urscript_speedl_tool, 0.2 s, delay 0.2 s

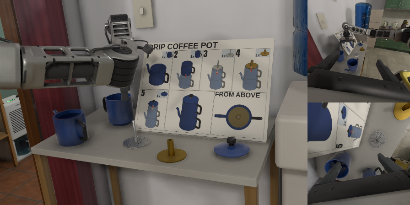R -119 282 1056, -4 100 -1, 3 -1 -100, 110. L -523 87 1031, 95 24 -22, -26 17 -95, 110. Camera 418, -3 30 95, 99 11 0

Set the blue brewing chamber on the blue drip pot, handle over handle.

speedl(in_tool([-0.064, -0.122, 0.010, 0.03, 0.07, 0.69]), a=5) # right
rq_move(0) # right
speedl(in_tool([0.000, 0.000, 0.000, 0.00, 0.00, 0.00]), a=5) # left
rq_move(0) # left
